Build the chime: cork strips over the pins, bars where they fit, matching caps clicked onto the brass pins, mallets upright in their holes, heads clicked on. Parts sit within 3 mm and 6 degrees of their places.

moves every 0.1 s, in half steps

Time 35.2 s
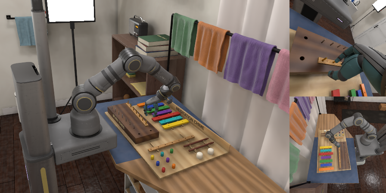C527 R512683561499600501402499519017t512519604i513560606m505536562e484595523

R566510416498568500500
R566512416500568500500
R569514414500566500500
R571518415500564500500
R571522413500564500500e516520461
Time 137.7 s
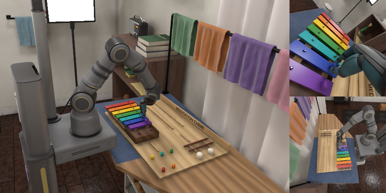C527 R501687567500600500466500594003t513529604i513552605m506537553e470581514

R500512498
R500512498
hold
R500504500
hold
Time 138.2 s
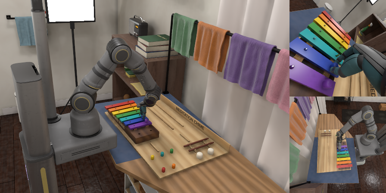C527 R501689567500600500466500594003t513529604i513552605m506537553e472582514

Rt501510497i502489496m500501499
hold
Rt500506498i501493498
Rt500502500i500499500m500499501
Rt501500500i500501500m500499501
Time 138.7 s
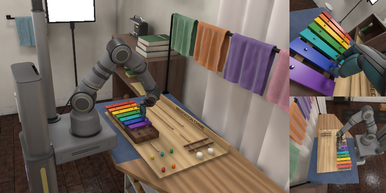C527 R501689567500600500466500594004t512528605i513552605m506537553e472582514

Rt501499500i500502500
Rt501498500i500502500
Rt500498500i500503500
Rt500494500i500505500m500500502
Ri500503500m500500505
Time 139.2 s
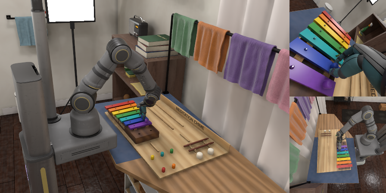C527 R501689567500600500466500594011t512524605i513557605m506537554e472582514

hold
Rt500498500m500500505
R502494500m500500505
R502480500m500499503
R503466495m499500502
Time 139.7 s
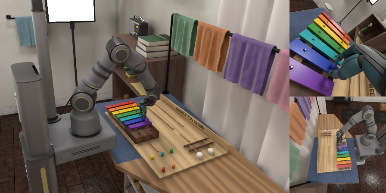C527 R501687567500600500466500594013t512521605i513558605m506536561e471581514

R507454479500504500500
R515452458500508500500
R528462429500514500500
R539478403500518500500
R545492386502522500500
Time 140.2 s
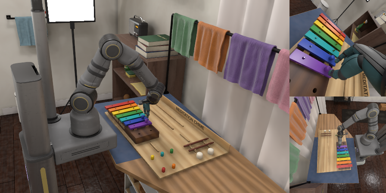C527 R506679554500600500475500597013t512521605i513558605m505536562e464577511

R547500380500524500500
R547504380500526500500
R547510380500528500500
R547516380500528500500
R546524382500526500500
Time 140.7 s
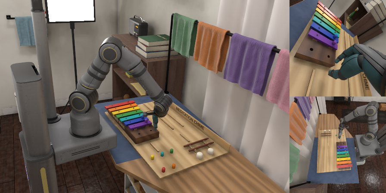C527 R516681527500600501495499600013t512521605i513558605m505536562e466578503

R545534386498524500500
R540542397498522500500
R532550415498520500500
R523552440500516500500
R513550464500512500500
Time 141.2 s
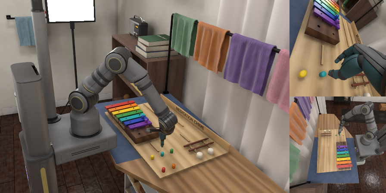C527 R524691508500600501510499599013t512521605i513558605m505536562e474585494

R508540484
R503524495
hold
hold
hold
R500514500
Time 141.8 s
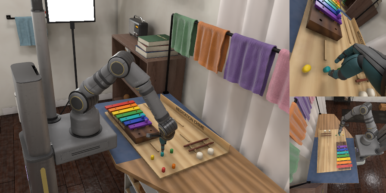C527 R525695506500600501512499599013t512521605i513558605m505536562e476588492

R500526500
R500536500
R500534500
R500530502
R502522500498502500500
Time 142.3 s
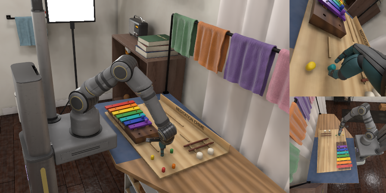C527 R524702506500600501512499599013t512521605i513558605m505536562e480592490

R502512500
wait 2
R500500500
hold
Rt501504500i500497500
Rt501506500i500495500
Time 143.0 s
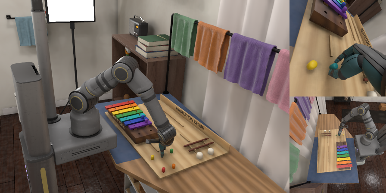C527 R525703506500600500513500599011t513523605i513557605m505536562e480593490

Rt500506500i500495500
Rt500505500i500495500
Rt500505500i500495500
Rt500501499i500498499
Rt500505498i500495498
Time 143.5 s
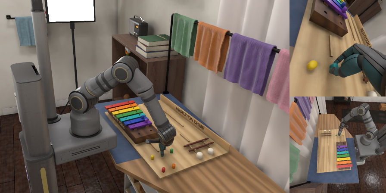C527 R525703506500600500513500599005t513527605i513552606m505537562e480593490

Rt500509497i501491497m500500497
R500498500t501510497
R500486500
R500470502500498500500m501500497
R499446506500494500500
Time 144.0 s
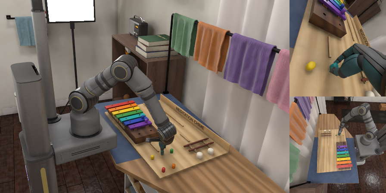C527 R524700506500600500512500599003t513528604i513551605m505537558e479591491

R494428517500488500500i502491497m500500497
R486416540500482500500
R476414564500474500500m500500497
R466422588501468502500
R459436605501466502500
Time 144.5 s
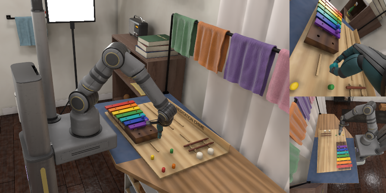C527 R520683518500600500495500600003t513528604i514551605m506537554e470582498

R456452617500464502500m500501498
R453462620500462500500
R453472622500460500500
R452480624502460500500
R452490626502462500500
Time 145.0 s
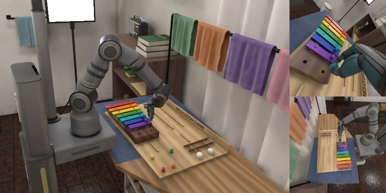C527 R509676545500600500466501594004t513528604i514551605m506538553e464577507

R452496626502462500500
R453504622502464500500
R454512618500466500500
R460522603500472500500
R466530586500478500500
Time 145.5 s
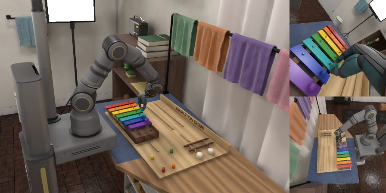C527 R499678571500600499443501582004t513528604i514551605m506538553e468579515

R478534556502486500500e529522532
R488534532502490500500
R495524513
R499512504
hold
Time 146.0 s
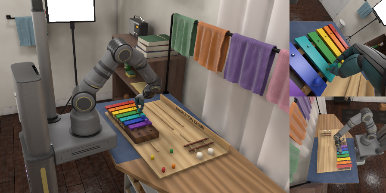C527 R496684577500600500439500579004t513528604i514551605m506538553e473583520

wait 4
R502498499
hold
hold
R503502497
R503506497
R503510497
R502510499
